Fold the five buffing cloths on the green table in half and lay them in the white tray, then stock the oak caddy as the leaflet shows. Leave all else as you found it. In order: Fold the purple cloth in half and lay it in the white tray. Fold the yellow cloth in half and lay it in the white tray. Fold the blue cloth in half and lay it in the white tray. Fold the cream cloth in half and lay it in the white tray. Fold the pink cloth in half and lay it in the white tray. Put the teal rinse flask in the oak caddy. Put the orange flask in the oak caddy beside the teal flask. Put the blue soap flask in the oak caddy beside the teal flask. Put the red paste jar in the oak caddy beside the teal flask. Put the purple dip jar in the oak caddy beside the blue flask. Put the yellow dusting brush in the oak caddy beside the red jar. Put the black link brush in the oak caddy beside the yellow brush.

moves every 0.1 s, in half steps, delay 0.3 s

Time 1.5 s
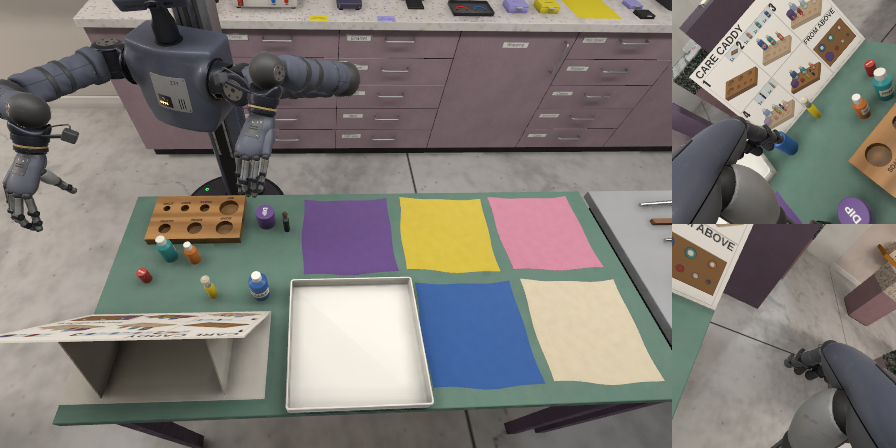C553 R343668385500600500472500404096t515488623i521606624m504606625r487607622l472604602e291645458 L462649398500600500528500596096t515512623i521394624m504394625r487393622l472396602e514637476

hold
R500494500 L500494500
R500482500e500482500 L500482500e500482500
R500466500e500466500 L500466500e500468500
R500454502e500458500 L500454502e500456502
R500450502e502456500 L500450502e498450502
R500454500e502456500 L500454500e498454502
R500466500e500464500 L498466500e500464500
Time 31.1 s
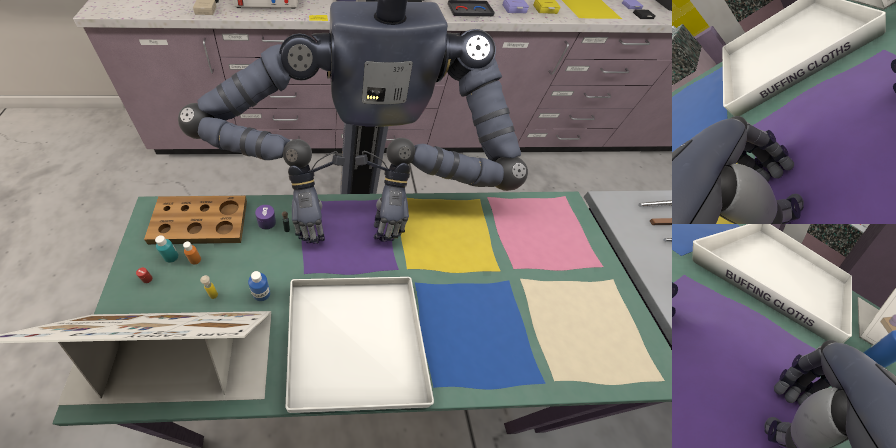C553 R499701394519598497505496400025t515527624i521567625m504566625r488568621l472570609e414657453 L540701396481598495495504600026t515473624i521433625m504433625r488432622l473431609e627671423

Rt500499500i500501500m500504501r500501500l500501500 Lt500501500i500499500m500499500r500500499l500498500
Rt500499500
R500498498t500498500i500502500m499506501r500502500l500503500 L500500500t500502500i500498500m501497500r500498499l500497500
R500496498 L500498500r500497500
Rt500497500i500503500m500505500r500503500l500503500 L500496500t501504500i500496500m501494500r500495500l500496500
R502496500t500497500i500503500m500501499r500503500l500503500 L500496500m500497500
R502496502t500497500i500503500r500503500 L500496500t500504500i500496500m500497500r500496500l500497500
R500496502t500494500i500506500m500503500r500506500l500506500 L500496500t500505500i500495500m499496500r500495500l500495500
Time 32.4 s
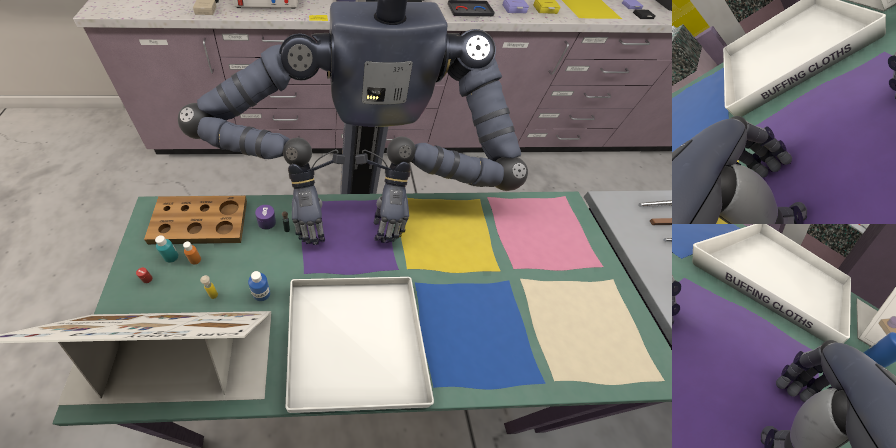C553 R500700394519598497505496400042t515518624i521576625m504576625r487576622l472578610e414656452 L540700396481598495495504600043t515482624i521424625m504424625r487424621l472422609e627671423

Rt500485498r500516500l500512495 L500500500t500514498
Rl499508496 Li500494499r500493500
Lr500495500l500498499
Ri500501500
Lt500501500
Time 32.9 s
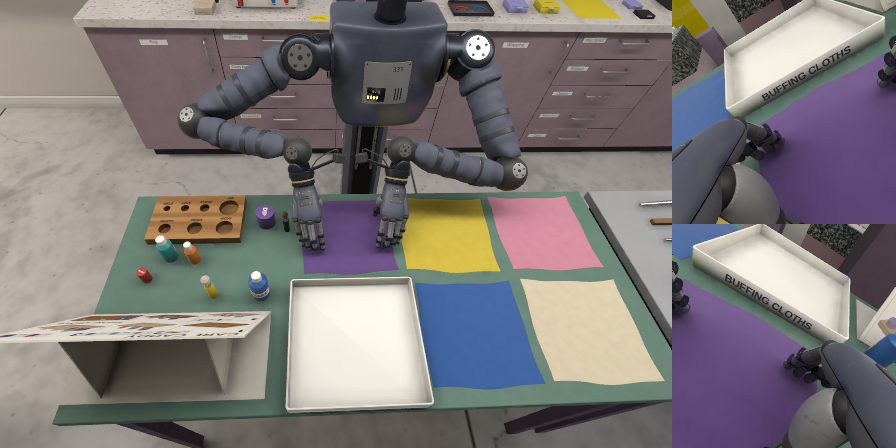C553 R500699394519598497505496400096t515490624i521604625m503604626r487604622l473600605e414656452 L540699396481598495495504600096t515510624i521397625m504396626r487398622l472398603e627670422

hold
hold
hold
hold
L500502500
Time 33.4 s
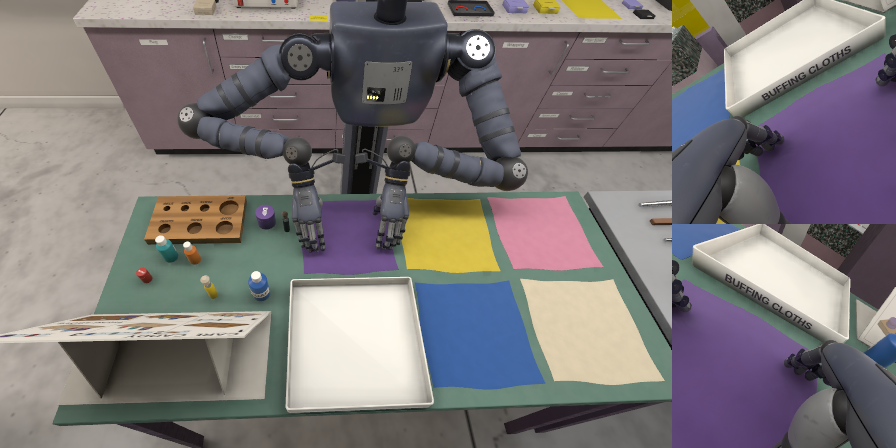C553 R500699394519598497505496400096t515488623i521605624m503606626r487606622l472602603e414656452 L540699396481598495495504600096t515513623i521396625m504394625r487393622l472396602e627670422

R500502500 L500504500
R500506500 L500506500
R502508500 L500506500
R500506500 L500506500
R500506500 L500506500
R500506500 L500506500
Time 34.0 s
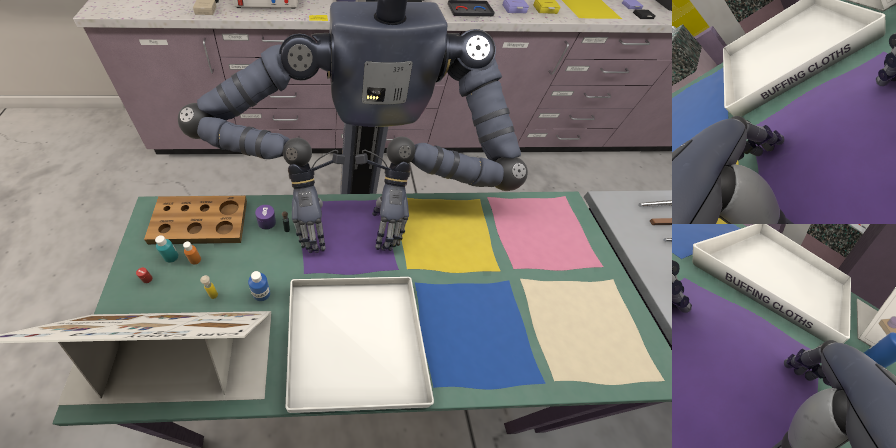C553 R500700394519598497505496400096t515487623i521605624m503606626r487606622l472602603e414656453 L540700396481598495495504600096t515513623i521396625m504394625r487393622l472396602e627671423

R500504500 L502504500
R500502500
hold
Rm501500500 L500502500
hold
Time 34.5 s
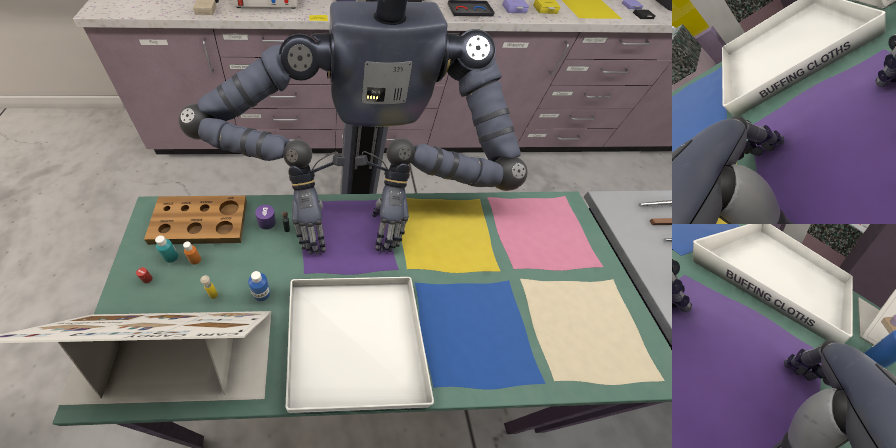C553 R500701394519598497505496400096t515487623i521605624m504606626r487606622l472602603e415657453 L540701396481598495495504600096t515512623i521396625m505394625r487393622l472396602e627671423

Lm499499500
hold
hold
Rt501500500 Lt500499500
Rm500500499
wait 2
Rt500501500
Rm500500501
Lt500499500
Lm499500500
Lt500498500
Rt500499500 Lt500498500
Rl500502499 Lt500497500
Lt500497501
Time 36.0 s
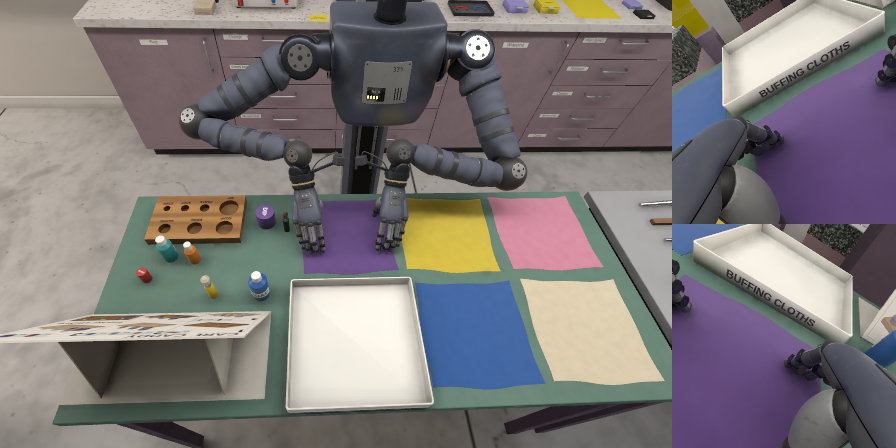C553 R500701394519598497505496400096t515488623i521605624m504606626r487606622l472603603e415657453 L540701396481598495495504600096t515511623i521396625m504394625r487393622l472396602e627671423

Rm499500500 Lt500500501
Lt500501501
Lt500503500
Rm500500499
Lt499504498
R500502500 L500504502t499504498
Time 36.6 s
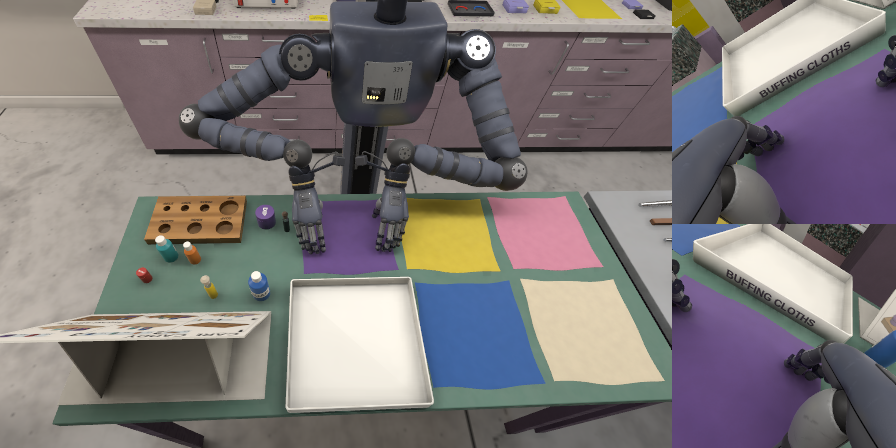C553 R500701394519598497505496400096t515487623i521605624m504606626r487606622l472604602e415657453 L540701396481598495495504600096t516509624i521396625m504394625r487393622l472396602e627671423

R500504500 L500506502
R500506500m500500501 L500508502
Rt499501500 L500508500502500500500
hold
Lt500500501
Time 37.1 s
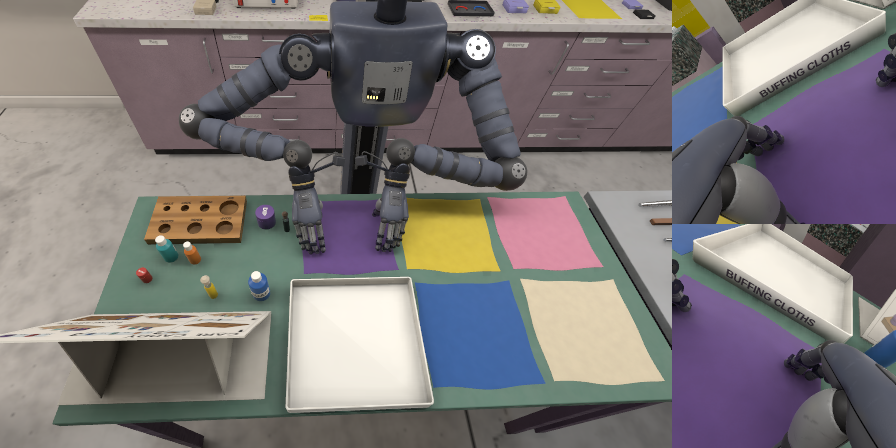C553 R500702394519598497505496400096t516487623i521605624m504606625r487606622l472604602e415657453 L540702396481598495495504600096t515514622i521396625m504393625r487393622l472396602e627671423

hold
Rt499503501i500499500m500498500r500498500l500498501 Lt500497501i500501500m500503501r500502500l500501501
Rl500499501
Rt499506502i500498501m500495500r500497500l500498501 Lt500495501r500501500
Lt500490503i500499500r500506500l500504502
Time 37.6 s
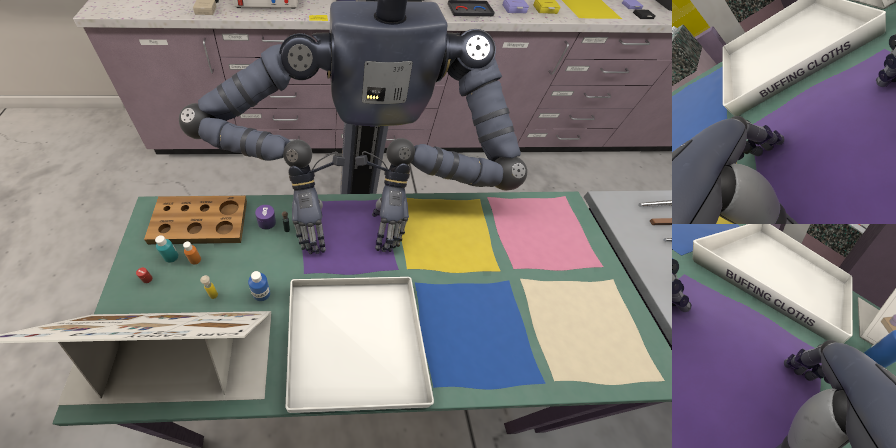C553 R500702394519598497505496400096t515487623i521605625m504606625r487606622l472604602e415657453 L540702396481598495495504600096t515514622i521396625m504393625r487393622l472396602e627671423

Rt499507502m500495501 Lt500481505i500504501m500506501
Rt499507502i500499500r500497500l500499501 L500506500t500474505i500508501m500508501
Rt500519504i500491502m500492501r500494500l500498501 Lt500475505i500509502m500509501
Rt500534504i500484503m500488501 Lt501466502i500512502m500512501r500501500l500501501
Rt501544502i499480502m500485500r500496500l500498501 Lt501466500i499512501m500512501r500502500
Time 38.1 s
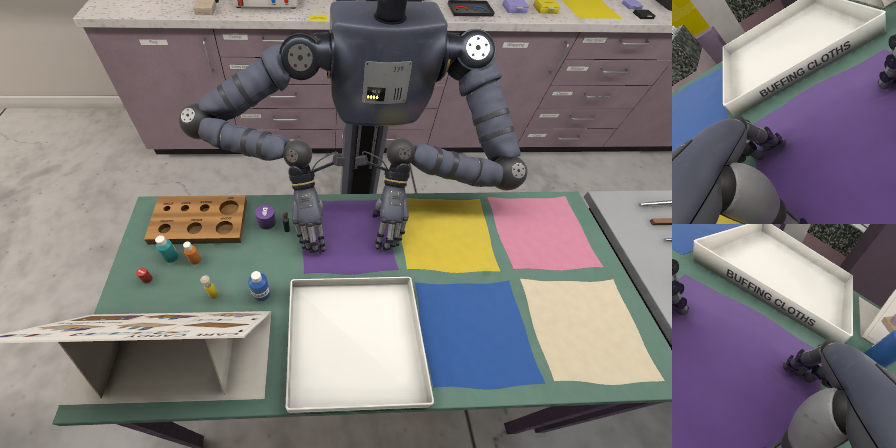C553 R500702394519598497505496400096t515489623i521602626m504604625r487603622l473600605e415657453 L540702396481598495495504600095t515508624i521402627m504393625r487400622l472400605e627671423

Rt501541500i499484501m500488500r500497500l500498501 Lt501464498i499512501m500510501
Rt502535497i500489499m500492499r500496500l500497502 Lt502467495i500508499m500506500r500503500l500502501
Rt501526495i500494498m500495499r500495500l500496502 Lt501472494i500506499m500504500r500503500l500503501
Rt501521492i500491496m500489499r500492500l500493503 Lt501479494i500506498m500504499r500504500l500504502
R498510491498500500500t500521492i500488496m500483499r500485500l500486502 Lt501477489i500526492m500527497r500511500l501510503
